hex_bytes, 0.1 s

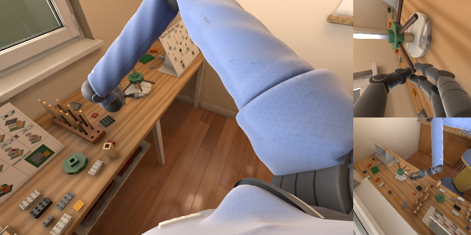R -323 585 681, -22 50 84, 5 86 -51, 0, tips 0 -11 175, 15 13 178, -15 2 175. Base. Camera 688, 0 76 65, 100 0 0

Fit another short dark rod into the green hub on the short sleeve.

8097FA808800800800FFF800800800800800800800800800800800800
